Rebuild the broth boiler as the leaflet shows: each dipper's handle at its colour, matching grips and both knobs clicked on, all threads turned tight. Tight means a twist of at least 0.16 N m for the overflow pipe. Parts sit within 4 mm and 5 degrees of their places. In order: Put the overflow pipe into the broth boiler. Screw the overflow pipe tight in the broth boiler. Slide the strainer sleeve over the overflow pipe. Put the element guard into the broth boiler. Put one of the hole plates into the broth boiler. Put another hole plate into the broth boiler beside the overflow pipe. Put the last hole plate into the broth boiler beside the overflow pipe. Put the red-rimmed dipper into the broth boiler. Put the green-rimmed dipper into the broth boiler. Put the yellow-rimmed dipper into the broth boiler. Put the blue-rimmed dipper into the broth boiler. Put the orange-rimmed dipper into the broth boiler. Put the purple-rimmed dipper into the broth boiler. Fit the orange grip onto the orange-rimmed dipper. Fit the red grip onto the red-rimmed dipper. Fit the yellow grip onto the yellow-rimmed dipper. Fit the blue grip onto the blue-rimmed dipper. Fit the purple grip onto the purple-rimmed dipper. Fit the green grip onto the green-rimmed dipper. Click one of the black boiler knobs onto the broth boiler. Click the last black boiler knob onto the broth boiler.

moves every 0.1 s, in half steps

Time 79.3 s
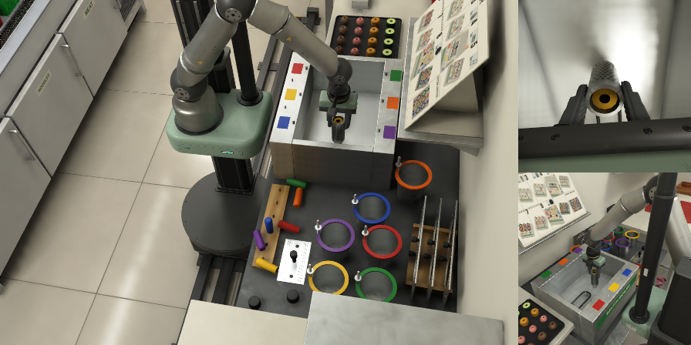C553 R527843547499600500402499521041e463721551

R500534500
R500526500
R500514500
hold
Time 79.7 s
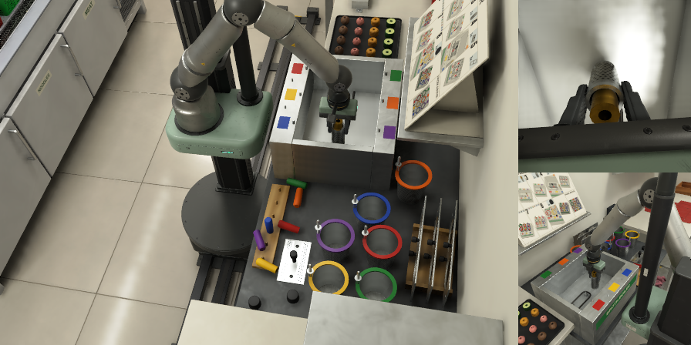C553 R527849547500600500402500522041e467723550

R500502500
hold
R500502500500500500517
hold
hold
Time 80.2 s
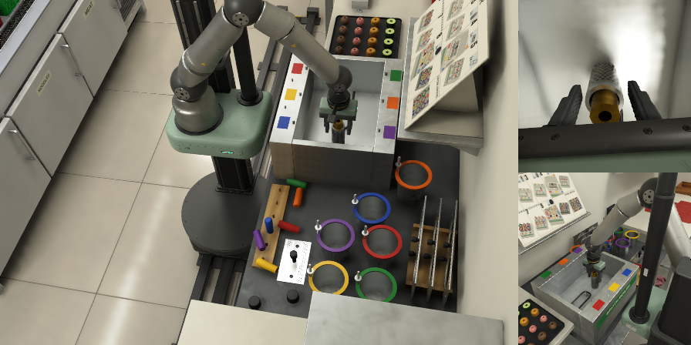C553 R527849547499600500402499522058e467723550

hold
R500496500
R500472500
R500442500
